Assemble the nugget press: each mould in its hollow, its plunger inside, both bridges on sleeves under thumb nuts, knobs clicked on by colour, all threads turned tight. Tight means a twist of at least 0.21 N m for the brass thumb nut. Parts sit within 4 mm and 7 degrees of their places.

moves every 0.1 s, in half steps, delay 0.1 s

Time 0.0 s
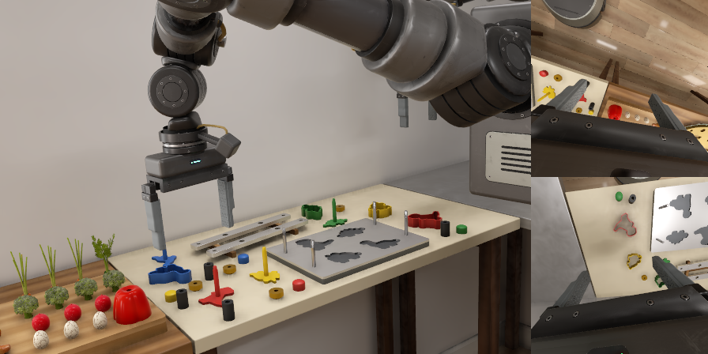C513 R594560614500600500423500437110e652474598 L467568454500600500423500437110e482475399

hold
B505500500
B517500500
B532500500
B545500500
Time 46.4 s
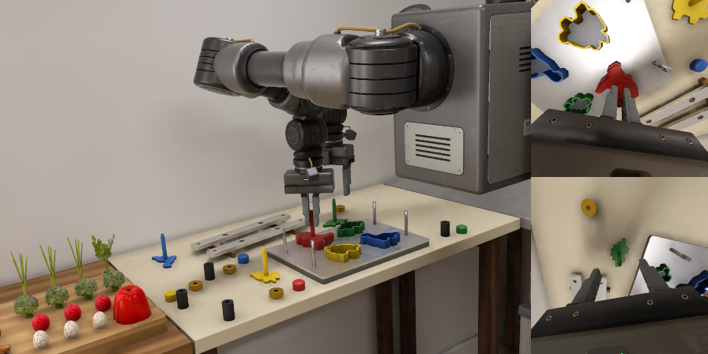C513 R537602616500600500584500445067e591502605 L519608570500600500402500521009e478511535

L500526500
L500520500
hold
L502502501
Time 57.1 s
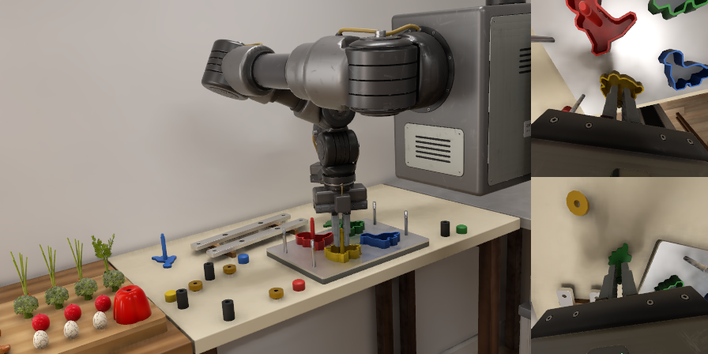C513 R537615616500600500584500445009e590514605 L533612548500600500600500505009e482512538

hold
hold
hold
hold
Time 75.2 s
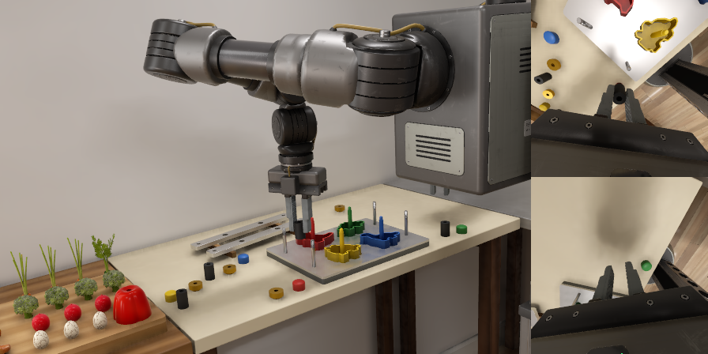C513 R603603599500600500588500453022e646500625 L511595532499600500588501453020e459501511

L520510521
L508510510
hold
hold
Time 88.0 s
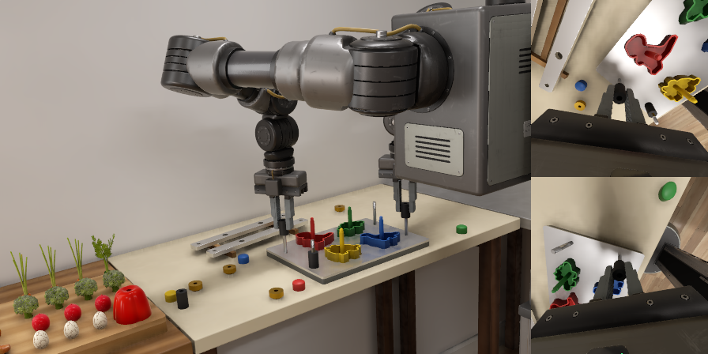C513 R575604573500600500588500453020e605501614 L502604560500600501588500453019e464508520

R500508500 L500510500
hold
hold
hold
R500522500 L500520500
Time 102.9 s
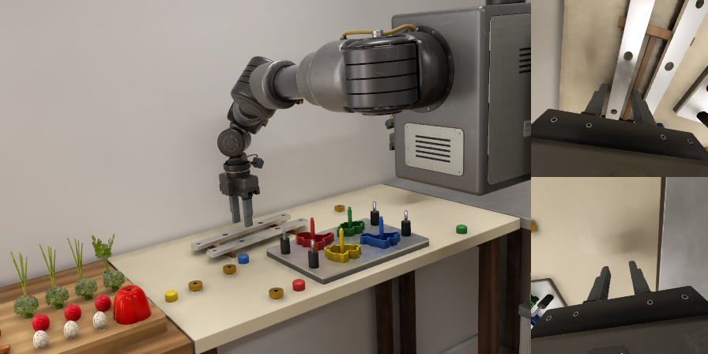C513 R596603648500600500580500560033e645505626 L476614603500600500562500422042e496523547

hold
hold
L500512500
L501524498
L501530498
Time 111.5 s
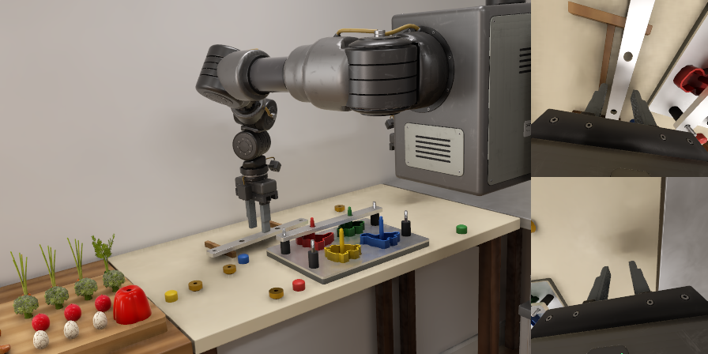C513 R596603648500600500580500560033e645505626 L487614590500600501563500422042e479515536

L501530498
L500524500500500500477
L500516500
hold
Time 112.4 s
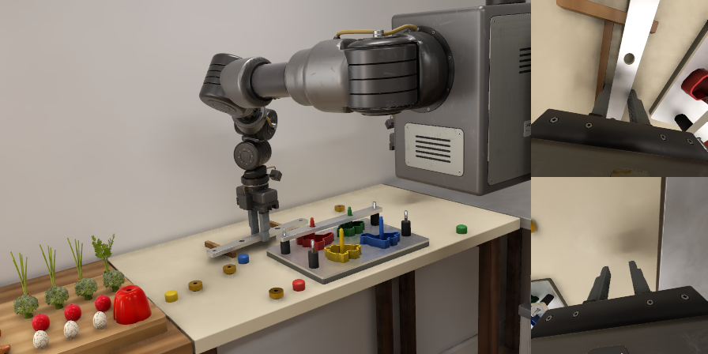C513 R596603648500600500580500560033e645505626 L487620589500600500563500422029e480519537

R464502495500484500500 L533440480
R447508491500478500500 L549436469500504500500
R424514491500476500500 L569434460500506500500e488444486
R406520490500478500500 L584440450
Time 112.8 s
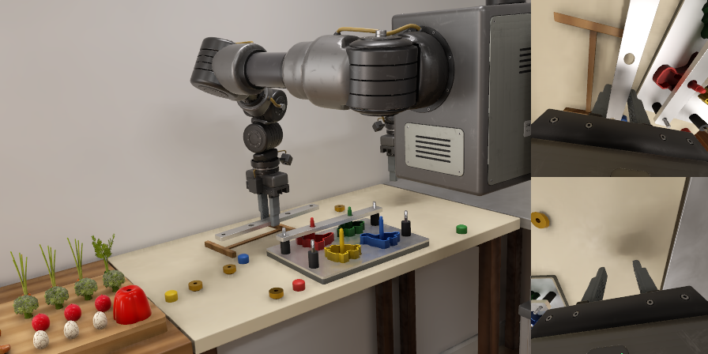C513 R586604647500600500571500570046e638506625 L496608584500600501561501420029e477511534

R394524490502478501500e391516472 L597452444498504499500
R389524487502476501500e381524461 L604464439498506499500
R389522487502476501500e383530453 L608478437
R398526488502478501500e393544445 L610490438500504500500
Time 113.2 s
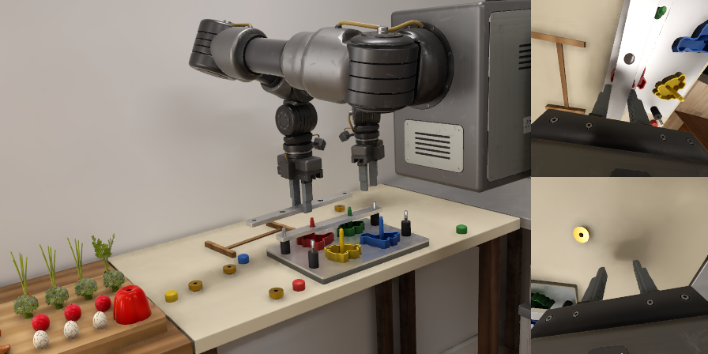C513 R563609645500600500558500581046e615510619 L516598572500600501558501418029e477502533

R417528490500476500500e405554445 L604500439498506499500
R436524494500478500500e424548445 L593500446498506499500
R458520496502482501500e446536458 L578504456498504499500
R476518497502486501500e465530472 L560508466500504500500
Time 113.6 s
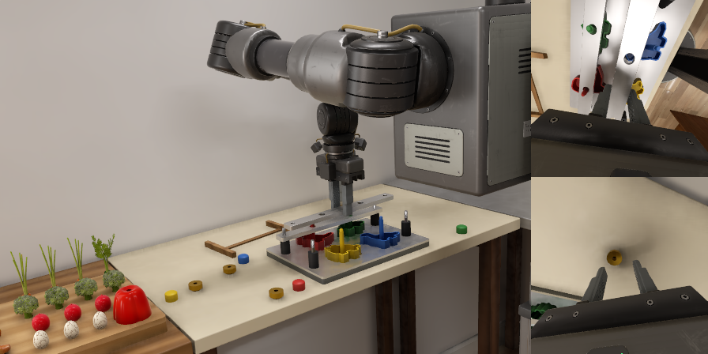C513 R546615643500600500544500590046e594520607 L537599560500600500555500417029e485503540

R488510500e483516485 L542510476500504500500
L525510485
R499498502 L510504495
L504502498500502500500
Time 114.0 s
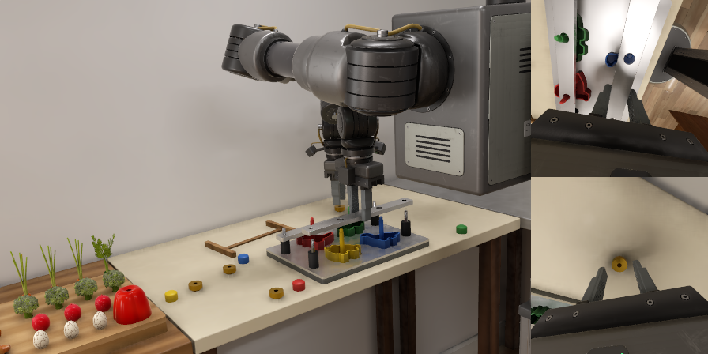C513 R544617643500600500540500592046e589524603 L545601555500600500553500415029e492505544

hold
hold
hold
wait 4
R500512500 L500504500
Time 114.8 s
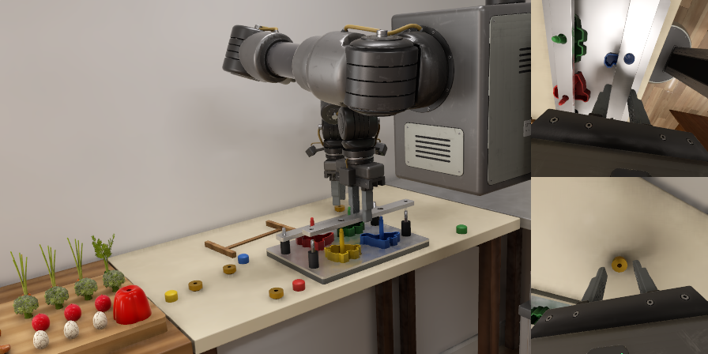C513 R544617643500600500540500592046e589524604 L545601555500600500553500415029e492506545

R500524500 L500510500500498500500
R501528498 L501514498
R500524500 L502514501
R500514500 L502514501
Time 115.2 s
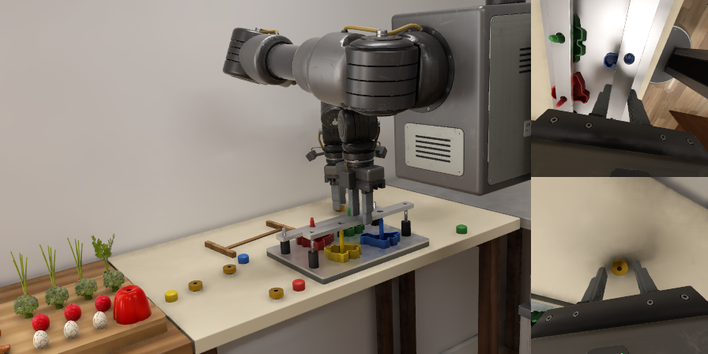C513 R544621643500600500540500592046e588528602 L545603555500600500554500416029e492507545

L501514498
L499516497
L499518497
L502514501
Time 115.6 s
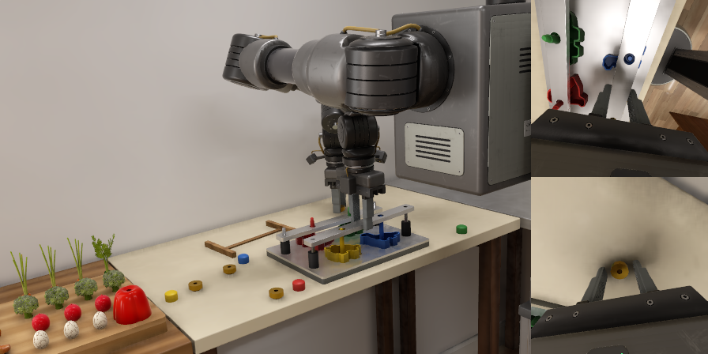C513 R544622643500600500540500592046e588529601 L545606555501600501553500416029e492510545

R502500501 L502510501
hold
L500500500500498500500
L500500500500500500500
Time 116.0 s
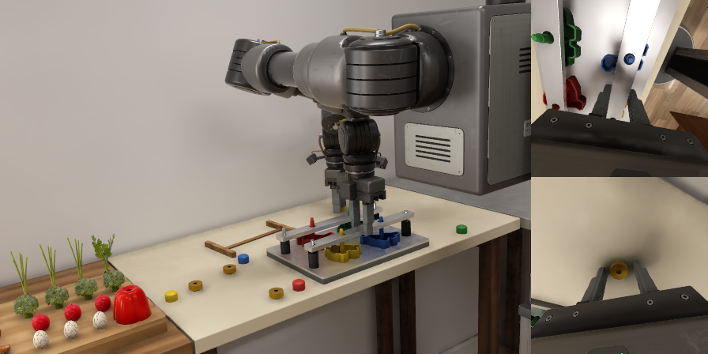C513 R544623643500600500540500592046e588529601 L545609555500600500553500415029e492512545

L500500500500502500500
L500504500
L500506500
L501508498
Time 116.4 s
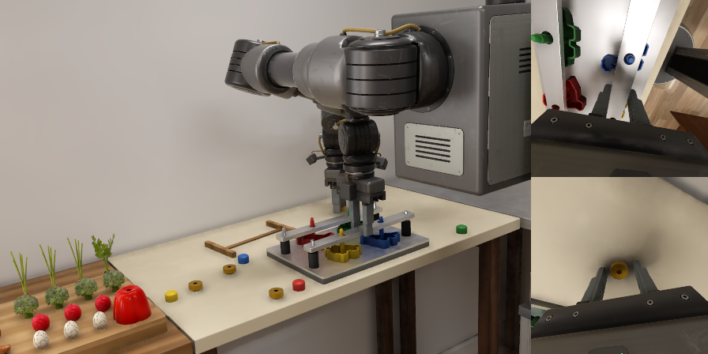C513 R544623643500600500540500592046e588529601 L545609555500600500553500415029e492513545

R500498500500500500472 L501508498
L500506500
R500500500 L502502501
hold
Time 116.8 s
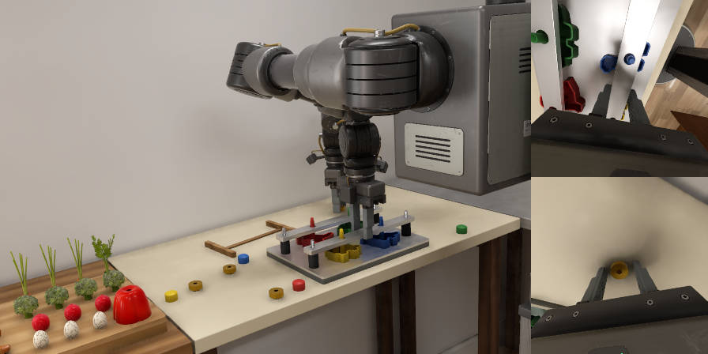C513 R544622643500600500540500592042e588529601 L545611555499600499553500415029e493514546

hold
hold
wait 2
L500502500502498497513
hold
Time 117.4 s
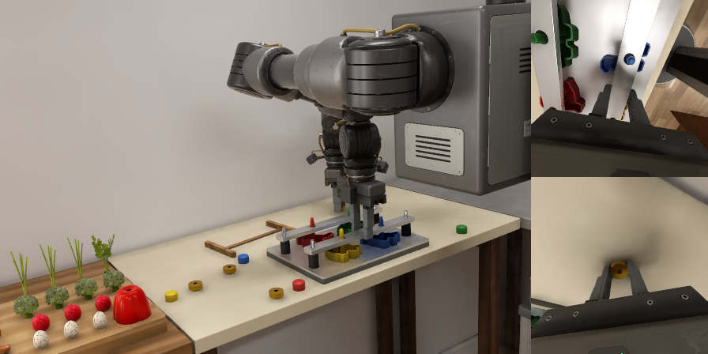C513 R544622643500600500540500592029e588529601 L545611555499600499553500415029e493514546

L500502500501500498500
hold
hold
hold
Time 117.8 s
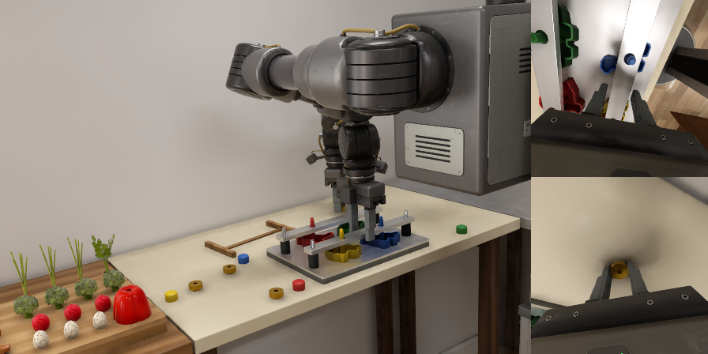C513 R544622643500600500540500592029e588529601 L545611555500600500553500415042e493515545

R503492495500496500500
R508476486500486500500e523470528
R516462473500474500500e545454546 L501492498
R523452453500462500500e565444555 L503480499
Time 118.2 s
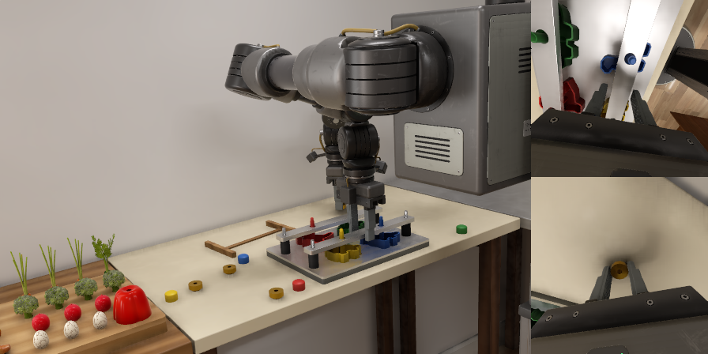C513 R545619641500600501533500594029e590526604 L545611555500600500553500415042e492515545

R532446431500456500500e576442555 L497470498500492500500
R542442411498454499500e578446549 L489464496500476500500e494486494
R550444393498452499500e572448539 L470462491500456500505e472468481
R556450380498452499500e561452530 L453466486500438500500
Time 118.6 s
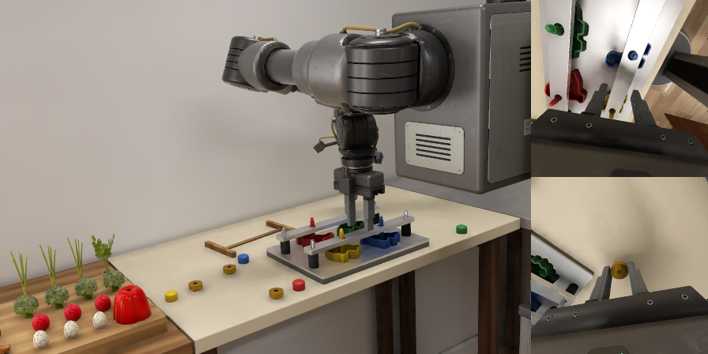C513 R553608625500600501501499600029e606514615 L544605555500600500563500422042e491511544

R563458372498452499500e547460519 L431472479500426500500
R562466369497452498500e529468510 L413482474500422500500
R562480374498454496500e507480500 L396496468500422500500
R556486384499454497500e493484496 L384506468500424500500
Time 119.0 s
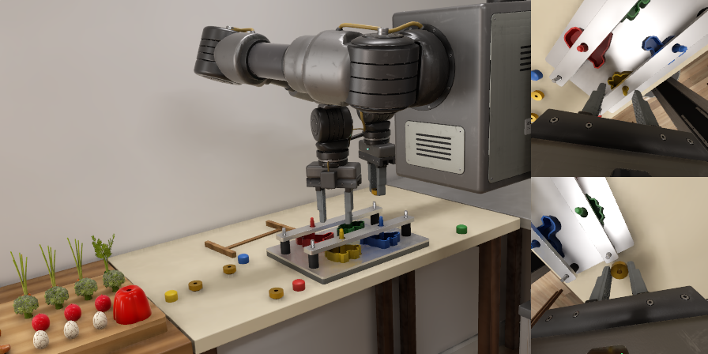C513 R565600599499600501466499594029e616506620 L528600550500600500594500466047e478505535

R549490399498452496500 L377514464500424500500
R538494420497454498500 L377520464500424500500
R530504439498458499500 L377524464500422500500
R519510460498468499500 L379524465499424502500
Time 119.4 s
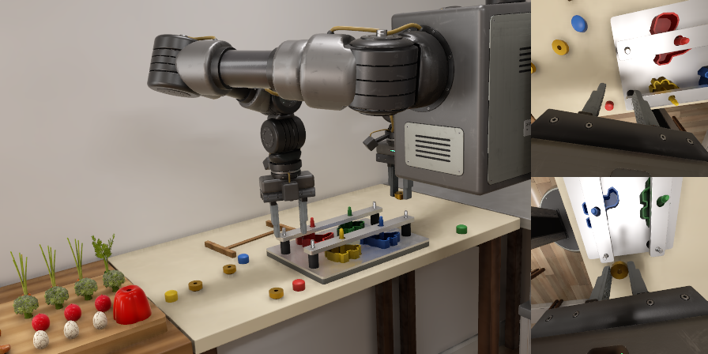C513 R574598579499600501436499577029e614503618 L502603543501600500597499523047e459508513

R510512480499480497500 L379526465499426502500e456512402
R505508491 L376528465499424502500
L382526467501424503500
L391526467502422501500
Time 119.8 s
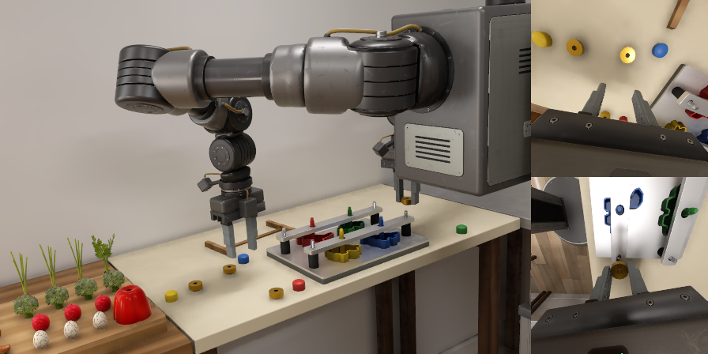C513 R576599575500600500427500568029e611505617 L475609536500600500570500572047e449511492

L404524473500422500500
L423524477500424500500
L445522486501434503500e496512479
L466520491499448502500
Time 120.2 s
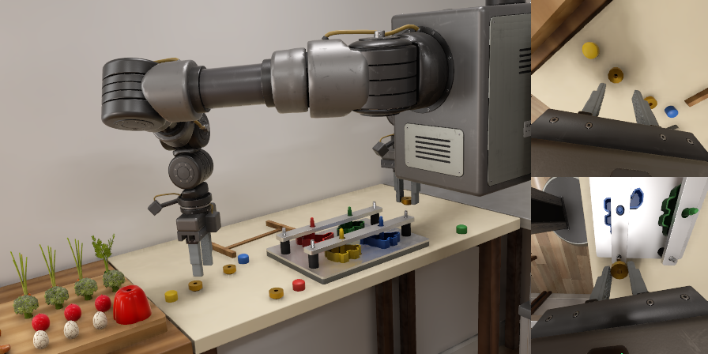C513 R576599575500600500427500568029e611505617 L456614530500600500520500598047e446516478

L481514496499466502500
hold
L501500498500498500500
hold
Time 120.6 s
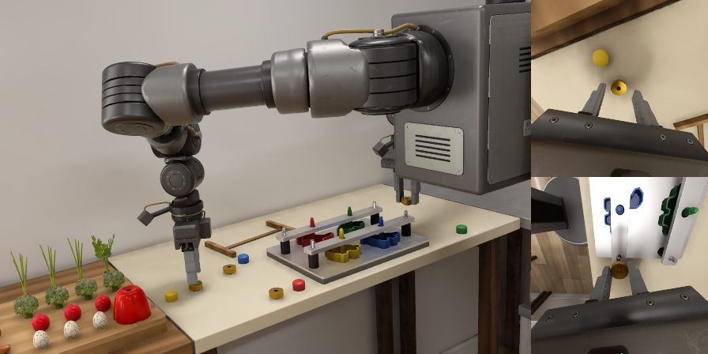C513 R576599575500600500427500568029e611505617 L453617529500600499499501600047e446517477

hold
hold
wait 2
R496504495 L500512500
R492508490 L498524499
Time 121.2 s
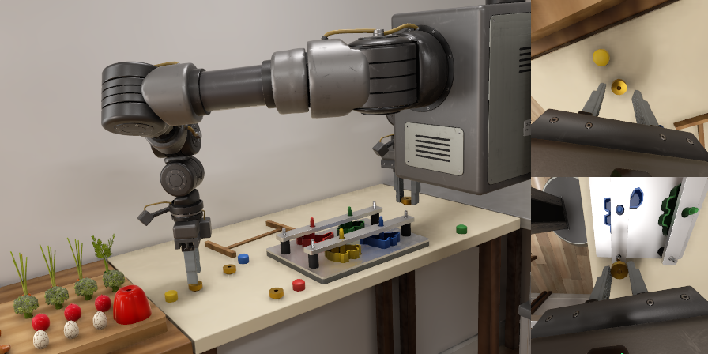C513 R576599575500600500427500568029e611505617 L453617529500600500499500600047e446517477

R492512490 L498528499
R494514494 L498524499
R498514499 L499514497
R500514500 L500504500502500501471
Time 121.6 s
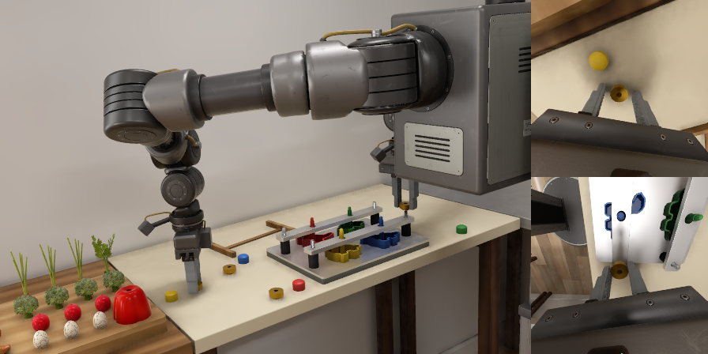C513 R575602573500600500427500568029e608507616 L452622529500600499499501600047e446520478

R501510498
hold
hold
hold
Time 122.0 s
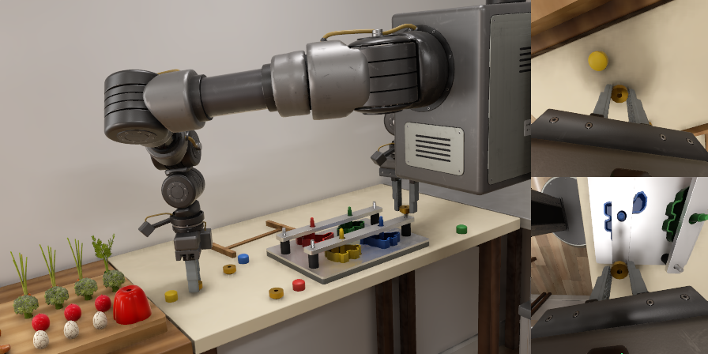C513 R575604573500600500427500569029e608509616 L452622529500600500499500600027e446521478

hold
R502508501
R502516501
R500512500
R500504500
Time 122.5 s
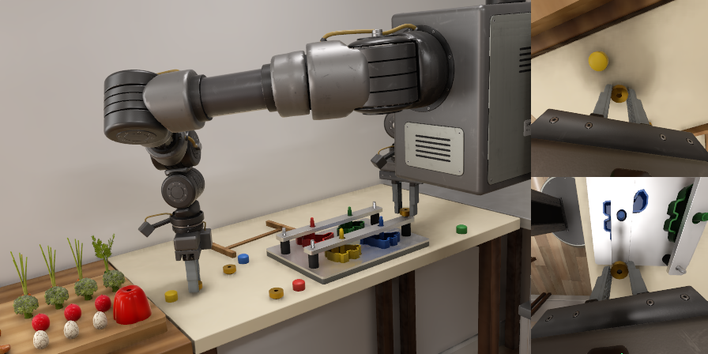C513 R575606573500600500427500569029e608511616 L452622529500600500499500600027e446521478

hold
hold
L509486505500492500500
L521472512500484500500
L537460524500474500500
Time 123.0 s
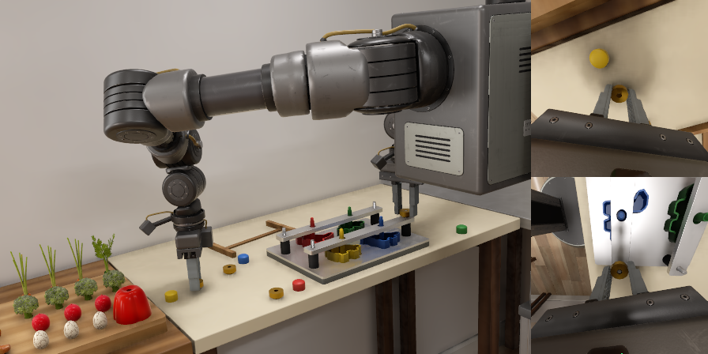C513 R575606573500600500427500569029e608511616 L454621529500600500495500600027e446520478

L553454536500468500500
L573454549498464499500e511478560
L592454560498464499500
Re502500501 L606452568498464499500e530468597
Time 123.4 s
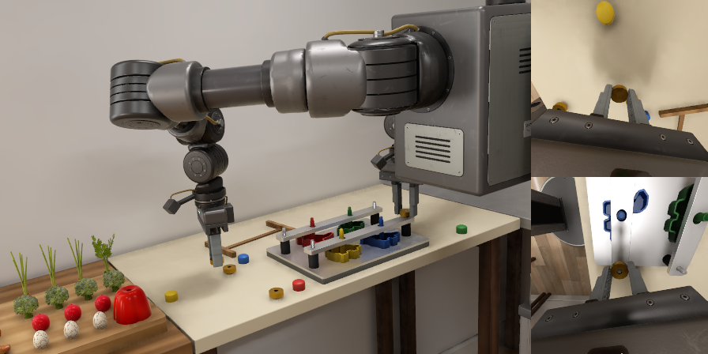C513 R575606573500600500427500569029e608511616 L467611538500600500472500596027e447517485

L614452575500464500500e538458607
L609456570500464500500e548458606
L601460565500464500500e554458597
L580470553500464500500e549468578
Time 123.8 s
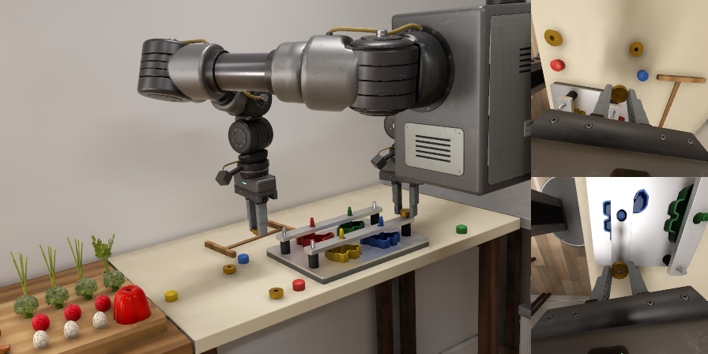C513 R575606573500600500427500569029e608511616 L490602553499600500448500585027e456509507

L564478541501464498500e542474558
L542494527501470498500e532480540
L525508517500480500500e520494526
L512510507500488500500e509502512
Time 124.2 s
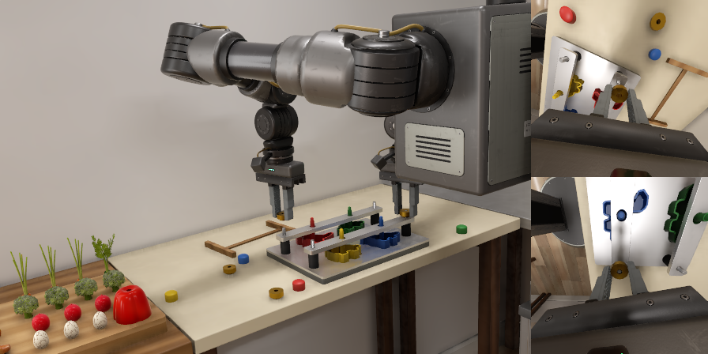C513 R575606573500600500427500568029e608511616 L502598561499600500429500571027e465503520

hold
L500500500501500498500
hold
hold
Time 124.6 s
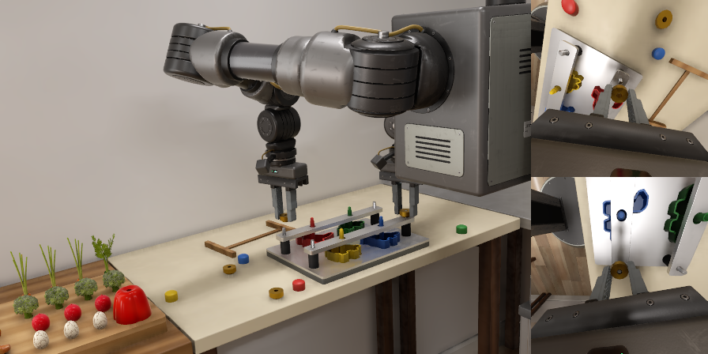C513 R575606573500600500427500569029e608511616 L503600561500600500427500568027e466503522

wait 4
L494504494
L490508489
L490512489
L495512492
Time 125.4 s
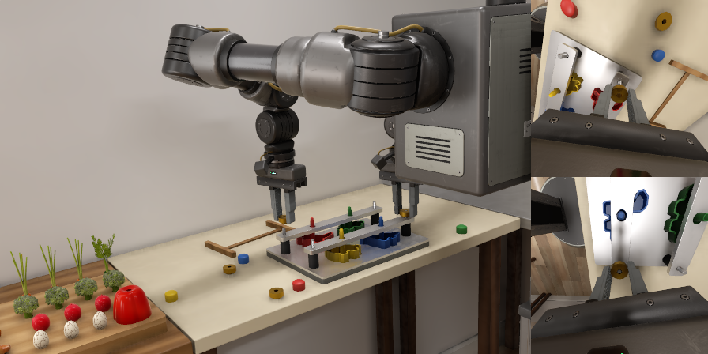C513 R575606573500600500427500569029e608511616 L502600560500600500427500568027e465504521

L498514496
L500516500
L500510500
hold
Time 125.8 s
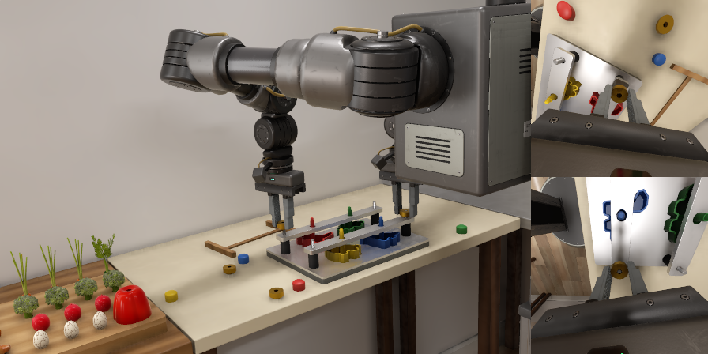C513 R575606573500600500427500569029e608511616 L501604559500600500427500568027e464506520

hold
hold
L500508500
L500518500
hold
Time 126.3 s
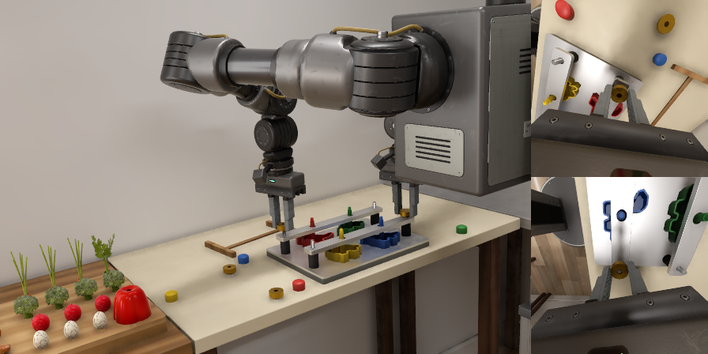C513 R575606573500600500427500569029e608511616 L501605559500600500427500568027e464507520

L500504500
hold
hold
R500500500500544500500 L500502500500546500500
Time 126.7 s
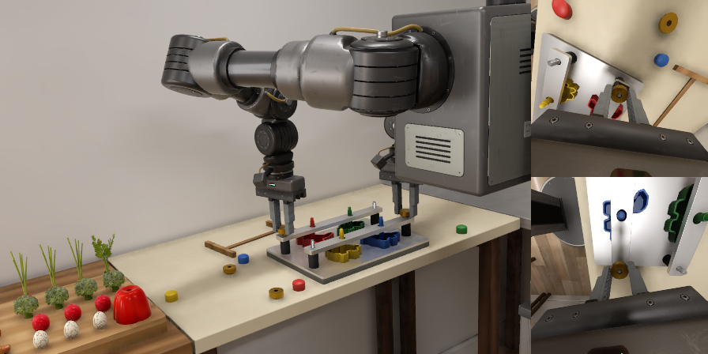C513 R575606573500600500427500569029e608511616 L501606559500600500427500568027e465508521

R500502500500588500500e500502500 L500502500500592500500e506484506
R500502500500604500500 L500502500500610500500
R500502500500604500500e498498499 L500502500500614500500
R500502500500606500500e493480496 L501502498500612500500
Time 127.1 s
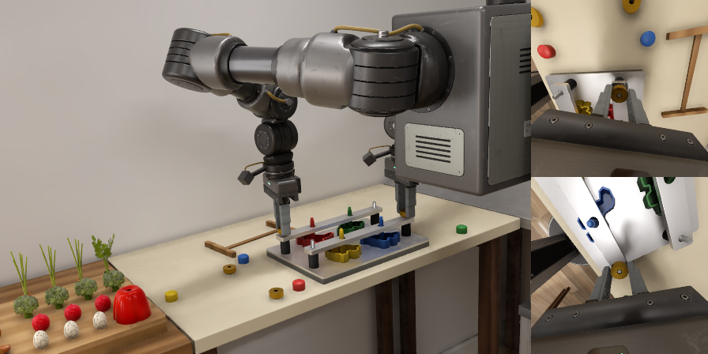C513 R575606573500600500479500598029e608512616 L501606560500600500482500598027e465506522

R500502500500606500500 L501502498500612500500
R500502500500606500500 L501502498500614500500
R500502500500606500500 L501502498500614500500e509482508
R500502500500606500500 L500502496500612500500
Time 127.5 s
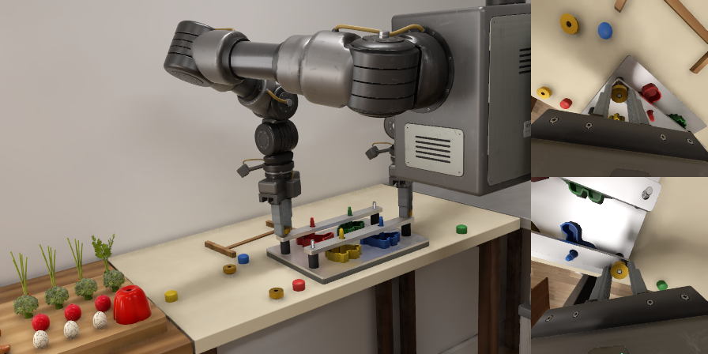C513 R575606573500600500554500584029e608510616 L501606560500600500561500579027e467503523

R500502500500606500500e500502500 L500502496500612500500
R500502500500606500500 L500502496500612500500e502502501
R500502500500606500500 L499502495500612500500
R500502500500606500500 L499502495500612500500
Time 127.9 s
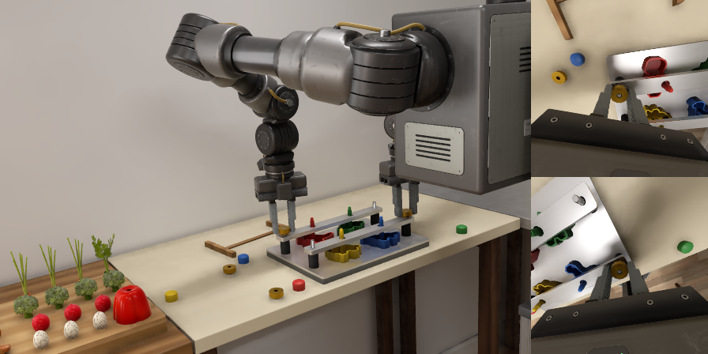C513 R575606573500600500598500521029e608511616 L502606560500600501600500508027e468500524

R500502500500606500500e500504500 L499502495499612502500e500500500
R500502500500608500500e493484496 L498502496499614502500e497508498
R500502500500604500500 L496502495500612500500
R500502500500606500500 L496502495500612500500e498500496
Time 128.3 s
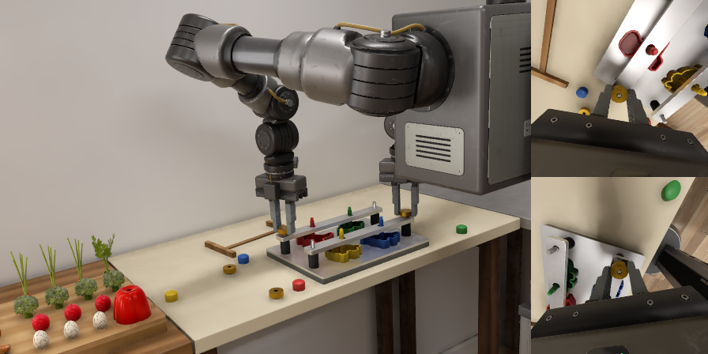C513 R575606573500600500584500445029e608510616 L502606560500600501573500432027e468500524

R500502500498606499500e502504501 L496502495499610502500e500506500
R500502500498606499500 L495502497499612502500
R500502500500606500500 L495502497499614502500
R500502500500606500500 L495502497501614503500
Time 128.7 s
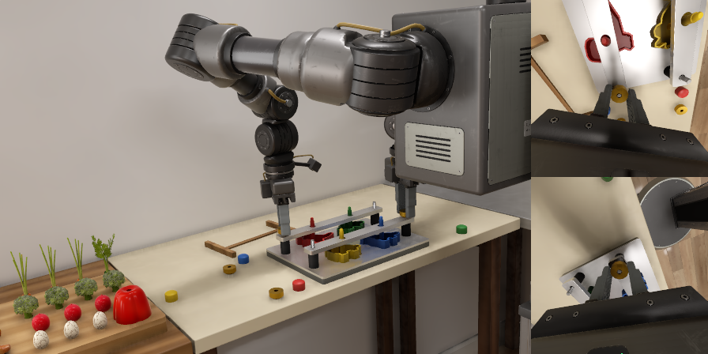C513 R575606573500600500521500402029e608511616 L502606560501600500499500400027e468500523

R500502500498600499500 L495502497502604501500
R500502500498564499500 L494502499500566500500
hold
L496502500
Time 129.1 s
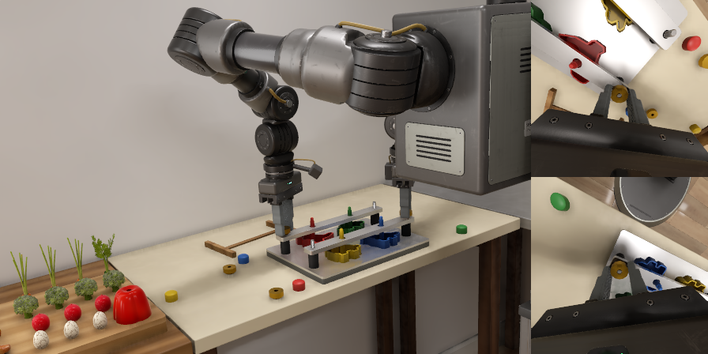C513 R575606573500600500465500406029e609513617 L502607559501600500442500418027e469498524

R500500500500500500500
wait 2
R500502500498500499510 L496502500502500501510
R500502500498500499507 L496502500502500501509
hold
